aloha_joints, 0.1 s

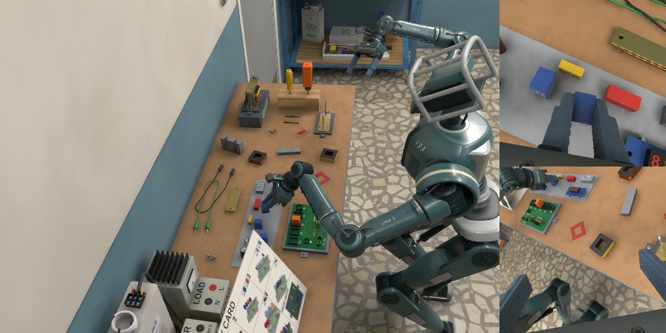R joints 56 116 -37 109 -26 74 -31, 331 -383 301, 42 67 -61, 62 -71 -34, 110. L joints 68 27 -67 90 -147 86 66, 628 142 64, 64 13 -76, 20 -98 0, 20. Torso joints 251. Base. Camera 301 1310 1357, 22 -71 -67, -97 -20 -11
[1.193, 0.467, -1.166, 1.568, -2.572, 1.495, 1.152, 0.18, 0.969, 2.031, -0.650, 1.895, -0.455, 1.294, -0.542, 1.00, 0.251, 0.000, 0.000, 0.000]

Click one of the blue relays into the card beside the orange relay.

[1.153, 0.573, -1.155, 1.816, -2.542, 1.547, 1.165, 0.00, 0.969, 2.032, -0.650, 1.895, -0.455, 1.294, -0.542, 1.00, 0.251, 0.000, 0.000, 0.000]
